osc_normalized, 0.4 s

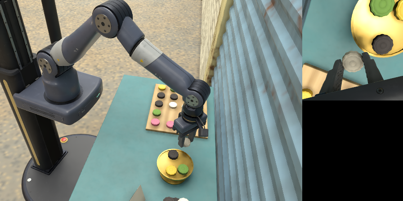R 632 -58 92, 0 1 -100, -55 -83 -1, 36. Base. Camera 699 -669 792, -25 71 -65, 93 37 5

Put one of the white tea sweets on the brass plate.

[0.081, -0.327, 0.003, -0.008, 0.007, -0.217, 0.39, 0.000, 0.000, 0.000]
